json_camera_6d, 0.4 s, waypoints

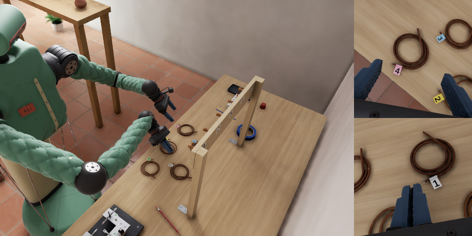R -37 170 1471, 58 79 20, -56 56 -61, 3. L -24 -24 1580, 58 64 51, -13 69 -71, 87. Camera 1214, 5 -71 -70
{"right": {"position": [-0.037, 0.170, 1.471], "rotation": [0.595, -0.245, -0.765, -0.556, 0.561, -0.613], "gripper": 0.003}, "left": {"position": [-0.024, -0.024, 1.580], "rotation": [0.806, -0.348, -0.479, -0.127, 0.689, -0.713], "gripper": 0.087}}

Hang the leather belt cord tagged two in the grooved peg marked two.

{"right": {"position": [-0.072, 0.162, 1.385], "rotation": [0.629, -0.283, -0.724, -0.473, 0.599, -0.646], "gripper": 0.000}, "left": {"position": [-0.041, 0.008, 1.572], "rotation": [0.805, -0.466, -0.366, 0.082, 0.700, -0.710], "gripper": 0.072}}
